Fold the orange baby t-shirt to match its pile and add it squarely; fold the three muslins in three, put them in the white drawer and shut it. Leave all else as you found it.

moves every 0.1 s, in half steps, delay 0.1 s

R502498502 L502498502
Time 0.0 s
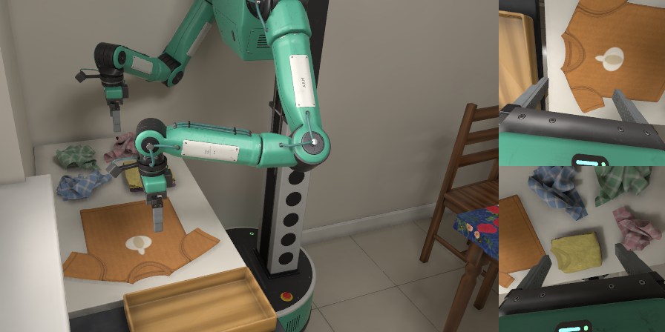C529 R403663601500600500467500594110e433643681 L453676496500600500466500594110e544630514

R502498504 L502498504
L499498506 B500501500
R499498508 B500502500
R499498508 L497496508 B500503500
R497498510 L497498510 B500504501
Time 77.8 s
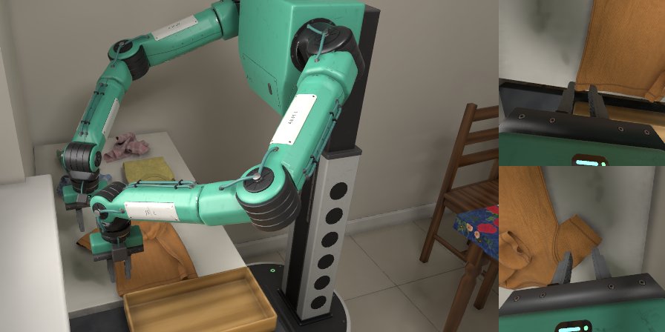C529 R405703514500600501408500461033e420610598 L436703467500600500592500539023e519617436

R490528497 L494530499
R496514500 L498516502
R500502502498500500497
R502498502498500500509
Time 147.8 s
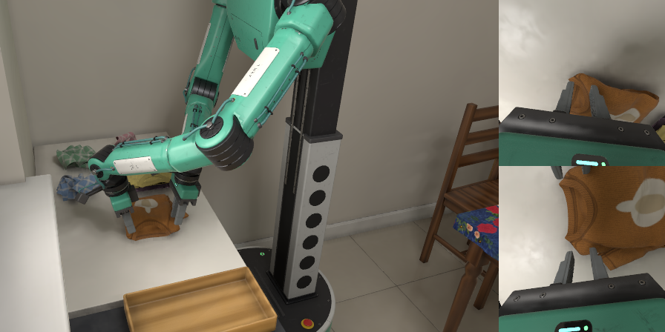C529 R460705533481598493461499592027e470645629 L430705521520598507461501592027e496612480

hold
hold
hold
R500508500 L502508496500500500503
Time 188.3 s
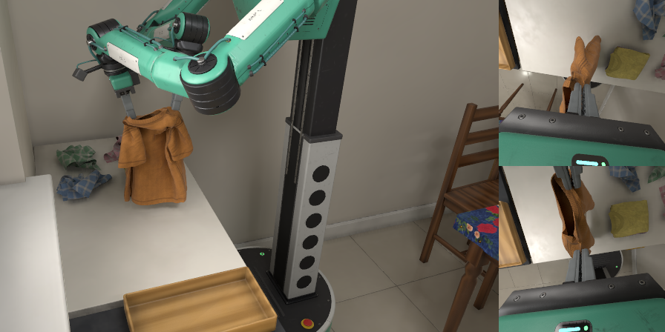C529 R457628554480598493461499592002e429603636 L430630543520598508461500592003e489579476

L500498504
hold
hold
B500507500
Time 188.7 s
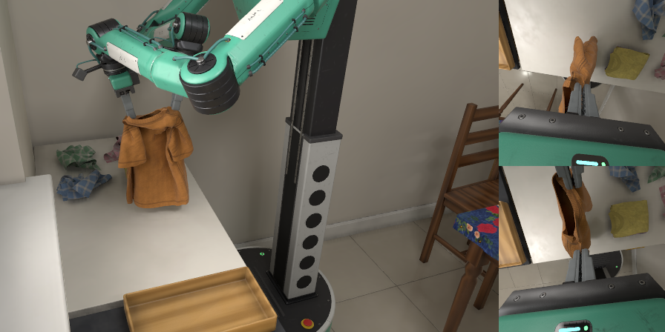C529 R457628554480598493461499592002e429603636 L430630543520598508461500592003e488579477

B500520500
L504498496500500502500 B500536499
R507500491502500502500 B500548499
B500553500
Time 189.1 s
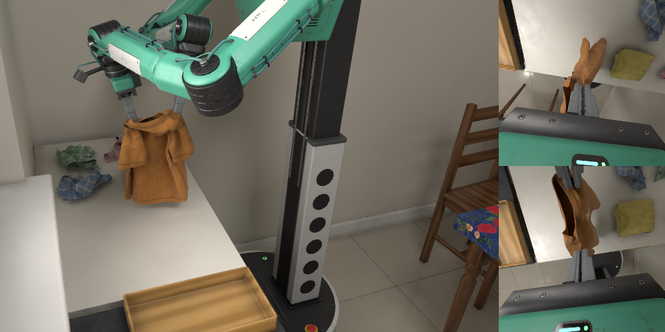C529 R460628547481598492461500592002e432603629 L433630536520598507462501592003e491579470

B500551500
B500542500
B500528500
hold
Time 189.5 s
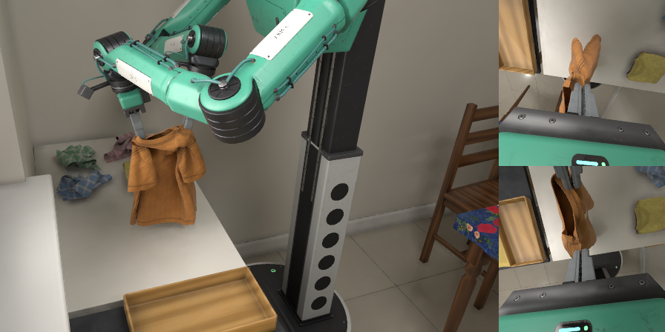C529 R469628525479598494461498592002e440603610 L443631514519598508461500592003e500579450

hold
hold
hold
hold
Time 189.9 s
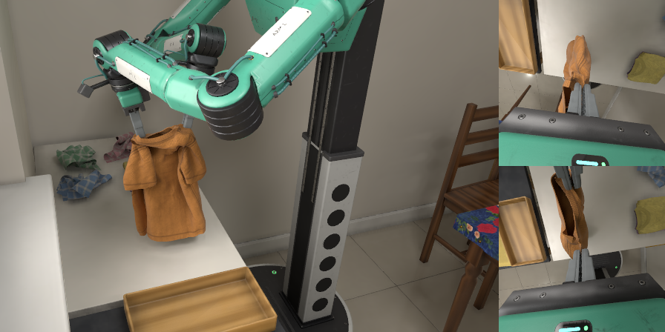C529 R468628527480598492461499592002e441603609 L442630516519598507462501592003e500579448

R507498491
hold
hold
hold
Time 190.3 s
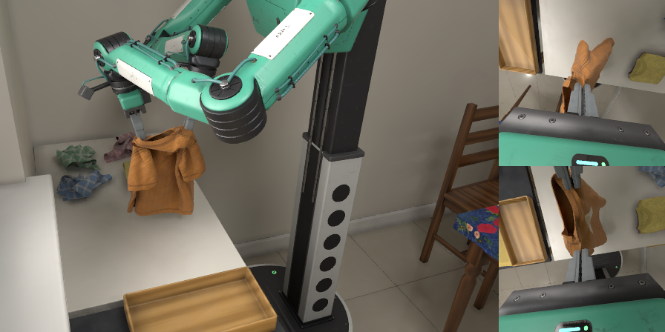C529 R469628525480598493461498592002e442603608 L443630514519598508461500592003e501579448

hold
hold
R505500489e495492489 L505500489
R507504477e491484477 L507502477
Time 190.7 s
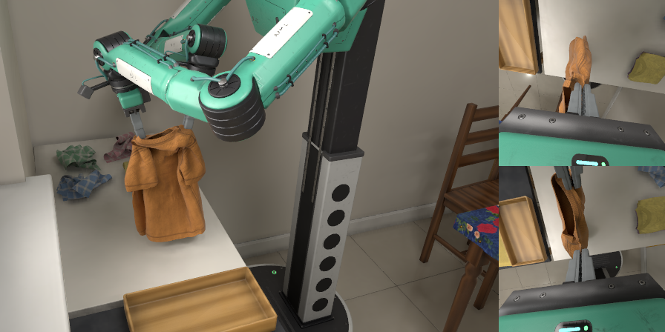C529 R469628526480598493461499592002e441603608 L442630515519598508461500592003e501579448

R508506463e486474464 L508506463
R509508455e485466456 L510508453
R512508449e485462452 L512508449
R512508451e489462452 L512508449
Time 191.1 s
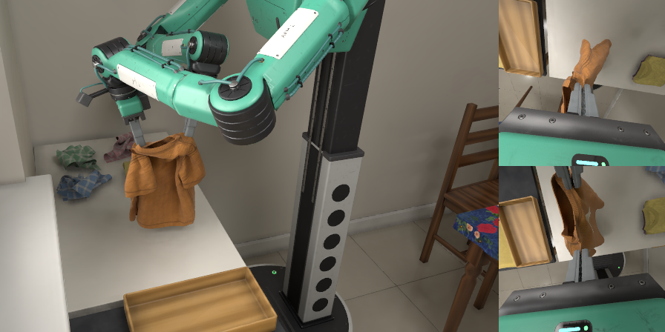C529 R470630517479598493461498592002e439598600 L444632506519598508461500592003e505578444

R512508451e491462453 L512510449498500500500
R512508451e503474454 L512508449
R510508451e515488457 L510508451
R510508453e521494462 L510508453
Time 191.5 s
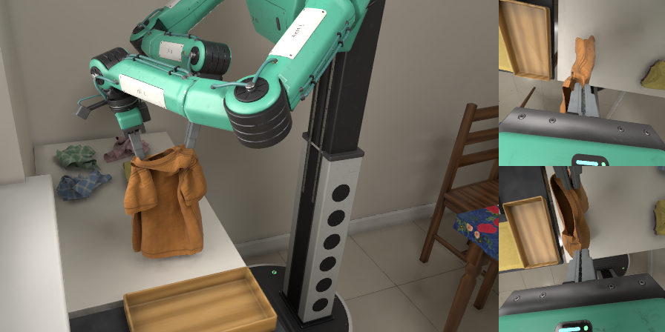C529 R472632506480598493461498592002e438591590 L446634495519598507461501592003e511576439

R509506461e518494468 L509506461
R507504473 L507504473
R504500486 L503500488
hold
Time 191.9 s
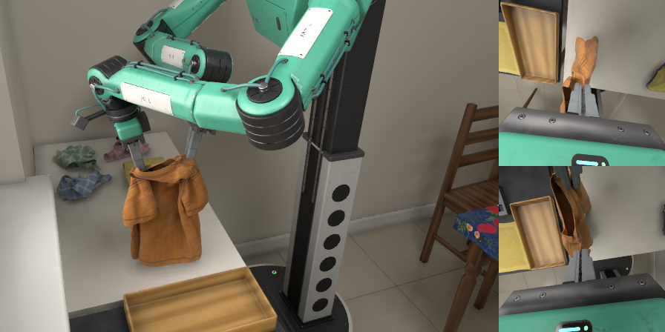C529 R474634498480598493461498592002e442590583 L447636487519598507461501592003e516575435

hold
hold
L502498502
hold
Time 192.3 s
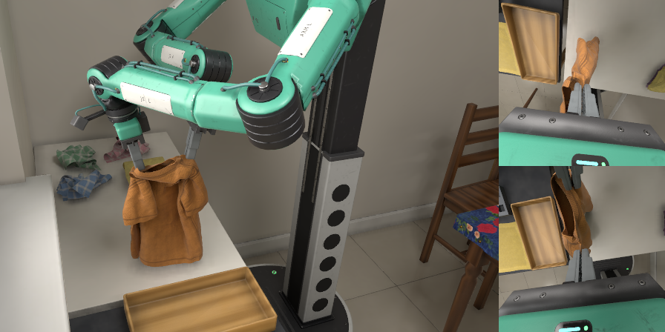C529 R474633498480598493461499592002e442590583 L447636487519598507461501592003e517575435

hold
L502498502
hold
hold
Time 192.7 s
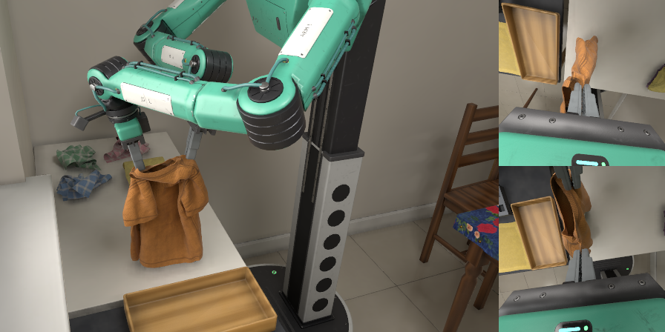C529 R474633497480598493461499592002e442590583 L447636486519598507461501592003e517575435

hold
hold
hold
hold
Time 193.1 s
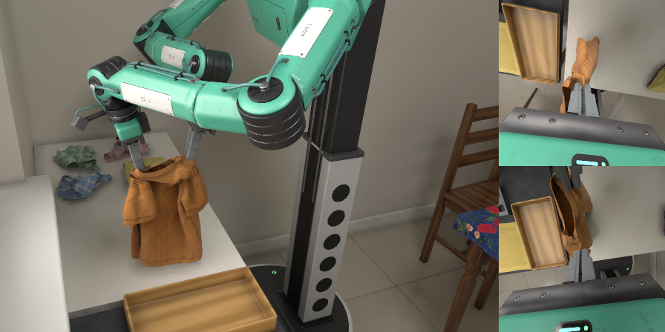C529 R474633497480598493461499592002e442590583 L447636486519598507461501592003e517575435

hold
hold
hold
R499506510500502498500 L499504510
R496514518 L496512516
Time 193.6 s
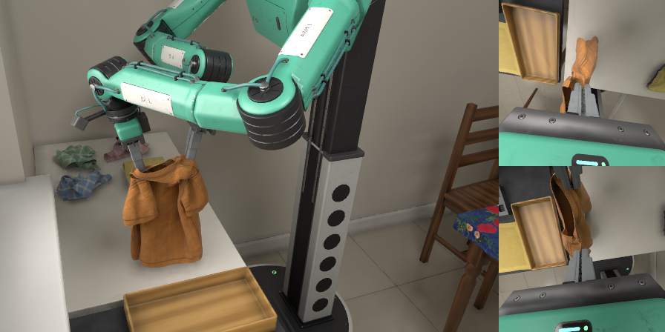C529 R474633497480598493461499592002e442590583 L447636486519598507461501592003e517575435

R491522529 L493520525
R490526535 L488524533
R487528539 L488526537
R487526539 L488524537
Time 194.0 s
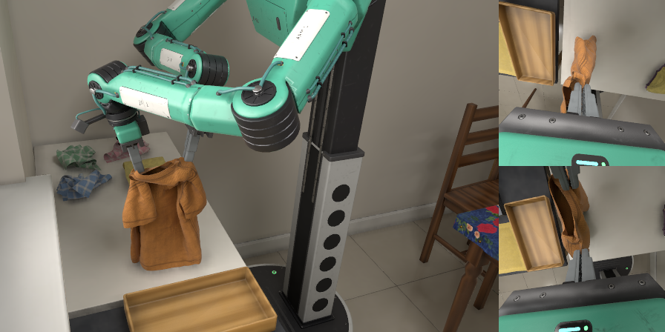C529 R472638502481598493462499592002e441593588 L446640490519598507461501592003e514577438

R487526541 L488524537
R487526541 L488522537500500500500
R487526539e483506538 L488522537
R485526539e483504538 L485524539
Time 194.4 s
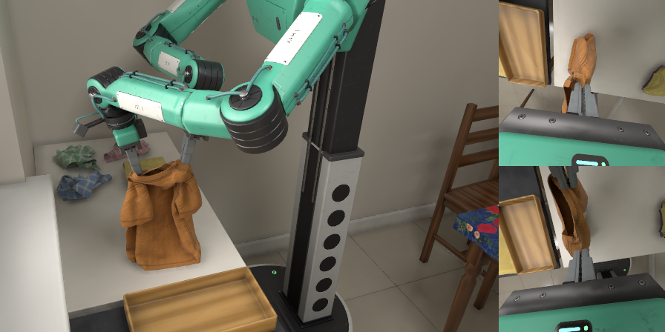C529 R469644510481598493462499592002e439596596 L443645498520598507461501592003e510581443

R485524541e487504541 L485524539
R487522541e489506543 L485522539
R487522541e489506543 L485520541
R485524543e489504543 L485520541
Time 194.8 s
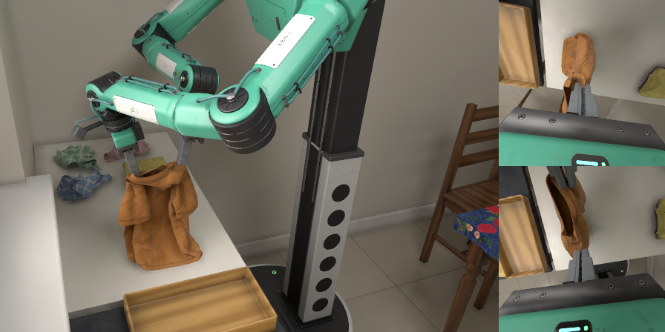C529 R466649518481598493462499592002e436597605 L439651505520598507461501592003e505585449

R485522543 L485520541
R485522543 L485520541
R483522542 L485520541
R483520542 L485518541
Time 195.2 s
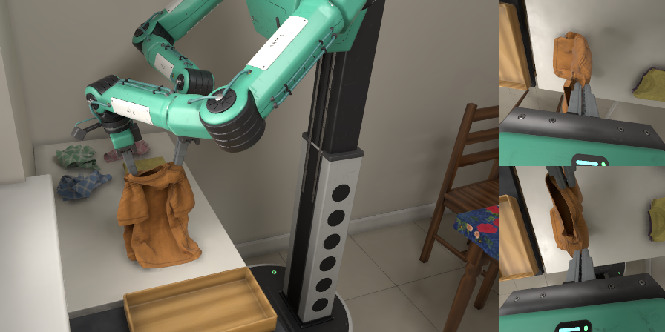C529 R462654526481598493462499592002e434598614 L436656514520598507461501592003e500588456

R483518542 L485518543
R485516543 L483516540
R488514535 L486512535
R491510525 L491508525e479500522
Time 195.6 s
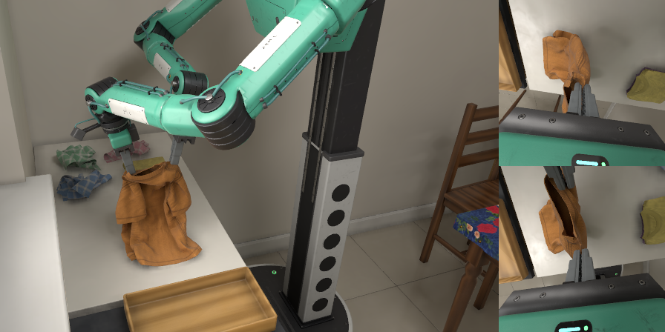C529 R459659535480598493462499592002e433598623 L433660522520598507461501592003e495591463

R496504514 L496504514
hold
hold
hold
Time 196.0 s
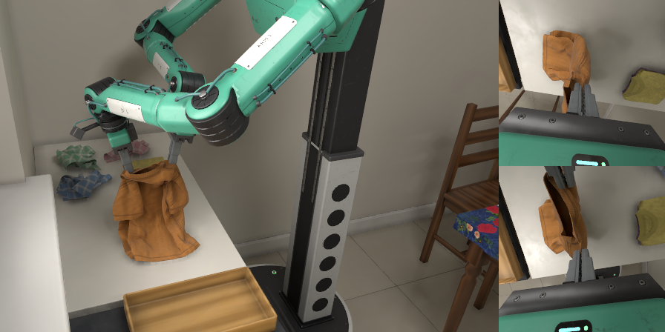C529 R457660539481598493462499592002e433598627 L431661526520598507461501592003e493591466

hold
hold
R502500502
R502508500e494502497 L502506500e498508504
R502522500e494516497 L502520500e498522504
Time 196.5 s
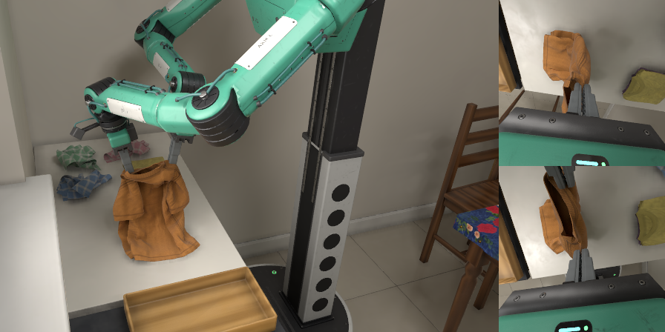C529 R457660539480598493462499592002e433598627 L431661525520598507461501592003e493591466

R502536500e498534500 L502536500e498536504
R502548502e502544502 L502548500e497544506
R502550502e502544502 L502552500e497546508
R502544502e500542500 L502544502e497542506
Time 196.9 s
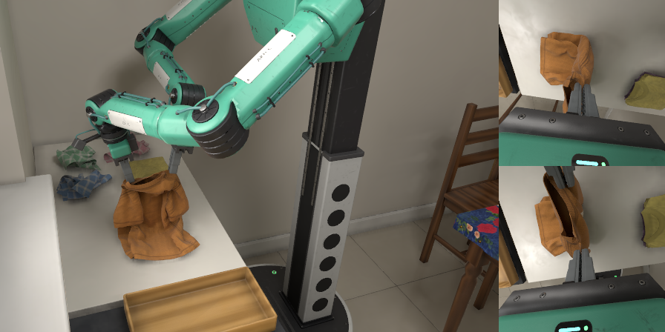C529 R457669539481598493462499592002e433605627 L431670525520598507461501592003e493598466

R502538500e498540500 L502538502e496540504
R502538500e498542500 L502538500e496542504
R502540500e498542500 L502540500e498542504
R502538500e498540500 L502538500e498542502
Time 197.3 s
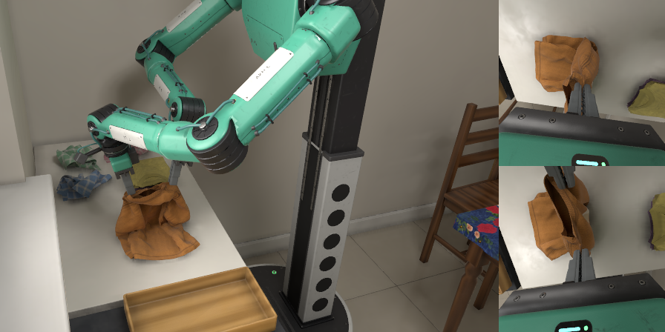C529 R457678539481598493462499592002e433614627 L431679525520598507461501592003e493607466

R502538500e498540500 L502536500e496540502
R502532500e496540500 L502532500e496540502
R502520502e496530500 L502520500e496530500
hold
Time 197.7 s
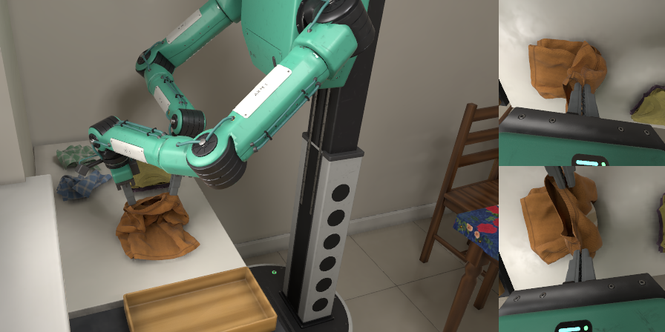C529 R457686538480598493462499592002e433622627 L431687525520598507461501592003e493615466

hold
hold
hold
hold
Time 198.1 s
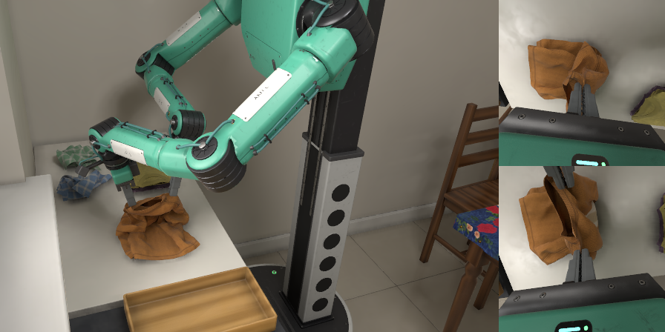C529 R457686539480598493462499592002e432624627 L431687525520598507461501592003e493617465

L500500502
R499502508498500498500 L497502508498500500500
R496506516496500498500 L496504516496500498500
R491512527492500497500 L491510525492500497500
R488516533492500497500 L488514533490500499500
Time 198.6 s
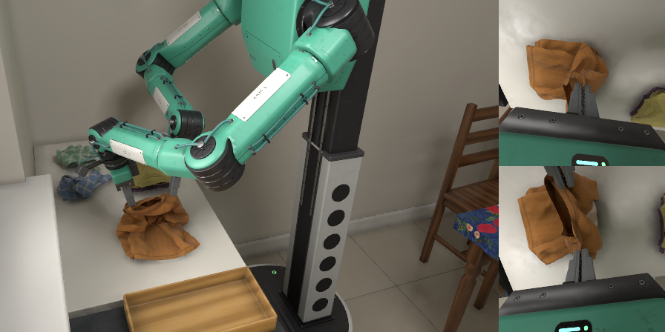C529 R457687540481598492462500592002e432624629 L431688527521598506461503592003e492617468

R486518535490500497500 L486516537490500499500
R486518535490500497500 L488516535490500497500
R488520533490500497500 L488518533490500497500
R488520531492500497500 L488518531492500499500
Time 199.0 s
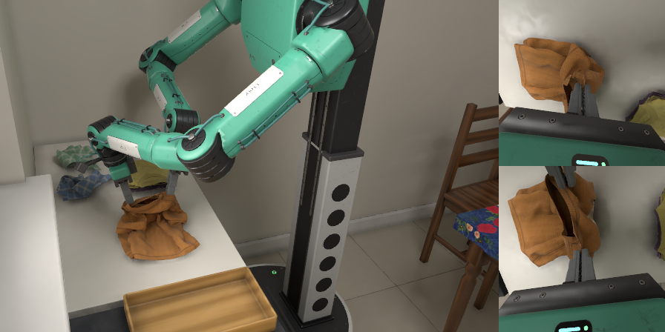C529 R454691547484598485462507592002e432624641 L428691534523597499461510592003e486618477

R488522531492500497500e501490546 L488520531492500499500
R488522531490500497500e501488546 L489520529490500497500
R488522531490500497500 L488520531490500497500
R489522529491500495500 L488520531490500497500
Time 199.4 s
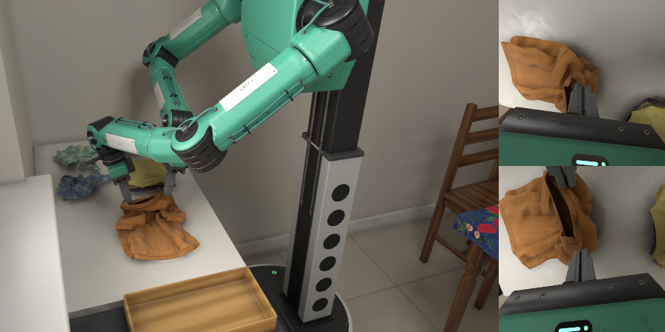C529 R451696553486597479462514591002e433622651 L425696540525597493461517591003e482619488

R491524527489500495500 L491522529490502497500
R491526527488500497500 L491522527488502499500
R491526527488500497500 L489524525488500499500
R491526527488500497500 L489524525488500497500
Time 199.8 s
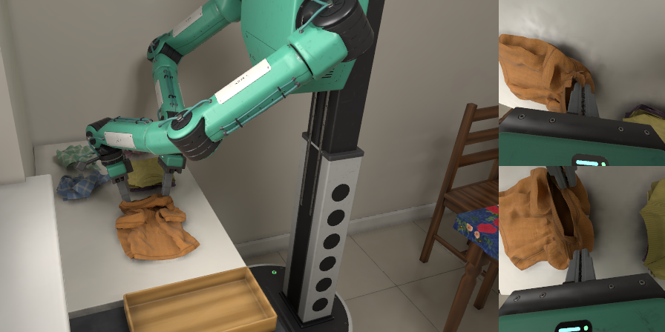C529 R448701560489595472462522590002e435621661 L422701547527595485463524589003e478619502

R491526525488500497500 L491526525488500497500
R493528523490500497500 L493522521490500499500
R494524519492500497500 L497512512
R496516514494500497500
